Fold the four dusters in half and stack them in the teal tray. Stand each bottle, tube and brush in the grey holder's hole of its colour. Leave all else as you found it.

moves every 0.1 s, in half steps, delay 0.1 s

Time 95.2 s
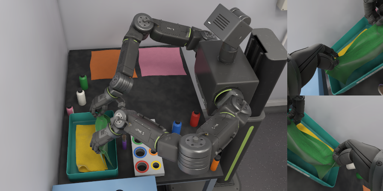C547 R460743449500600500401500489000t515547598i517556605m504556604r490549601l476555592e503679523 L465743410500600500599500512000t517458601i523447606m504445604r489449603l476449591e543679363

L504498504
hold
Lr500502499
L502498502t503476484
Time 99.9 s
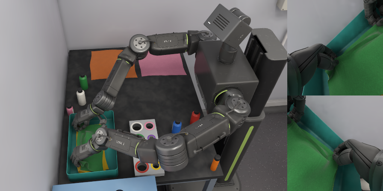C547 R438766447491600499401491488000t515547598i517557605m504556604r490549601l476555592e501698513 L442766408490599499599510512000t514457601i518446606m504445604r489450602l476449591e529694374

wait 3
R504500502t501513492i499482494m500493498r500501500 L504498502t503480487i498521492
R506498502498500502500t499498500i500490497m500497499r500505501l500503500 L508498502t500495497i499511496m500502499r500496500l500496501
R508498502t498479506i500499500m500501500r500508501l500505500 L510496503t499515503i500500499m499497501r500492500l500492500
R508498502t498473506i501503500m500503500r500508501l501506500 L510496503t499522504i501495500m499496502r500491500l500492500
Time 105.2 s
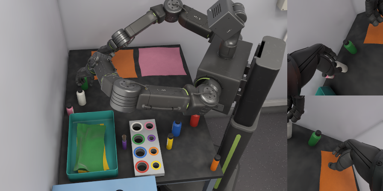C547 R456741533500600500409500542027t513520604i518559605m504559605r490559602l477561592e540682565 L439741497500600499591500458027t513481604i517441605m504441605r489440602l476439592e490679419

hold
R506498506t500496500i500504500m500504500r500504500l500504500 L506498506t500504500i500496500m500496500r500496500l501496500
R507498512t500491500i500509500m500509500r500510500l501508500 L509498511500498500500t500509500i500491500m500491500r500491500l501492500
R513498527t500486500i500514500m500514500r500512500l500514499 L517498521500496500500t500514500i500486500m500486500r500488500l501488500
R516500541t500486500i500513500m500513500r500513500l500513499 L524498533500494500500t500513500i500487500m500487500r500487500l500489499
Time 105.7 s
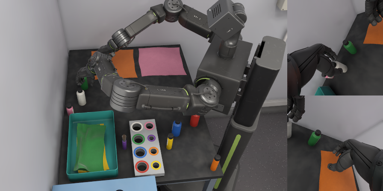C547 R456741534500600500409500542039t512514604i518565605m504565605r489566603l477567592e541682565 L440741498500600500591500459039t513487604i517434605m504434605r489434602l477433592e490679420

R521500557t500491500 L534498548500492500500t500509500
R524500569500498500500 L541500558500488500500l500496499
R528502580 L547500567500486502500e497490566
R530502584 L548502573500484502500e498490578
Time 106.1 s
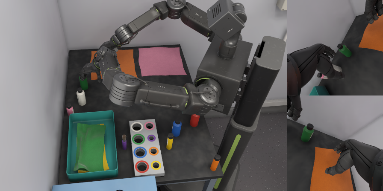C547 R459741544500600500409499541061t512503605i518576605m504576605r489576603l477578591e545681572 L445741506500600500593499464061t512498604i517424605m504424605r489424602l477424591e489678426

R530504586 L546502577500482500500e502492584
R526504585500498500500 L544502578502480500500e503498588
R524506585 L544506580502478500500e507504595
R522508585500496500500 L542510584500476502500e511512603
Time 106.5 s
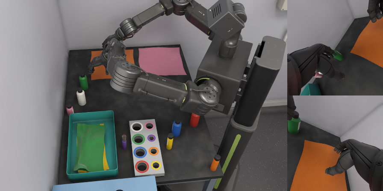C547 R464742559499600500408499540061t512502605i518576605m504576605r489576603l477578591e552682582 L453741520500600500597500475061t512498604i517424605m504424605r489423602l477422591e489676439

R520512585 L541518588500472500500e518518613
R518516585500496500500 L541526592500468500500
R516518577 L537538590498464502500
R513518567 L534546584494464502500
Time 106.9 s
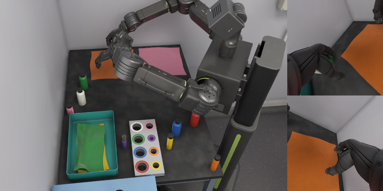C547 R467745576499600497407500537061t512502605i518576605m504576605r489576603l477578591e560685590 L460745535501600503599499490061t512498604i517424605m504424605r489423602l477422591e492678456

R509516549508502498500 L526556567490468501500
R506514530510502499500 L521560551486470501500e537576598
R505516514 L514562533488478501500e526584571
R503514510 L509566517490484499500e518588545
